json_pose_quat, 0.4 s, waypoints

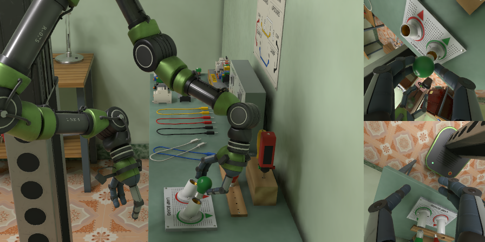R 161 -243 115, 0 0 -100, -57 82 0, 56, tips 0 -37 145, 12 36 146, -12 36 147. L 386 -148 127, -55 26 -80, 37 -78 -51, 37, tips 0 27 145, 12 -26 147, -12 -28 147. Base. Camera 227 -1395 906, 6 91 -42, 100 -6 1
{"right": {"position": [0.161, -0.243, 0.115], "rotation": [0.001, 0.299, -0.954, 0.000], "gripper": 0.056, "thumb": [0.000, -0.037, 0.145], "index": [0.012, 0.036, 0.146], "middle": [-0.012, 0.036, 0.147]}, "left": {"position": [0.386, -0.148, 0.127], "rotation": [0.210, -0.911, -0.260, 0.240], "gripper": 0.037, "thumb": [0.000, 0.027, 0.145], "index": [0.012, -0.026, 0.147], "middle": [-0.012, -0.028, 0.147]}, "base": [0.000, 0.000, 0.000]}

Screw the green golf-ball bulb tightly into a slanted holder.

{"right": {"position": [0.161, -0.244, 0.115], "rotation": [-0.001, 0.304, -0.953, 0.002]}, "left": {"position": [0.382, -0.148, 0.111], "gripper": 0.023, "thumb": [0.000, 0.015, 0.142], "index": [0.012, -0.016, 0.144], "middle": [-0.012, -0.017, 0.144]}, "base": [-0.001, 0.000, 0.000]}
